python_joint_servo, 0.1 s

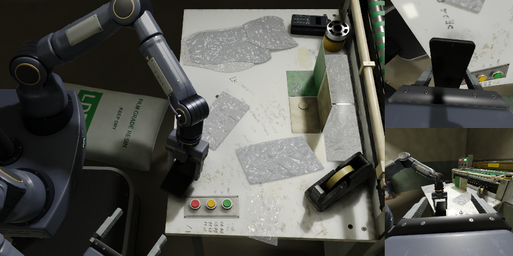R joints 33 16 -13 108 69 90 40, 429 -287 274, 50 86 -7, 87 -50 5, 110. L joints 3 62 38 81 141 -59 111, 496 -34 41, -14 -30 -94, 91 -42 0, 74. Torso joints 440. Camera 615 -605 1232, -7 51 -86, 100 5 -5
right.servo_j([0.570, 0.282, -0.219, 1.886, 1.196, 1.567, 0.696])
right.gripper.move(0.110)
left.servo_j([0.049, 1.089, 0.656, 1.415, 2.463, -1.026, 1.939])
left.gripper.move(0.074)
torso.move(0.440)

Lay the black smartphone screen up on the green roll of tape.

left.servo_j([0.051, 1.095, 0.653, 1.415, 2.459, -1.019, 1.938])
left.gripper.move(0.061)
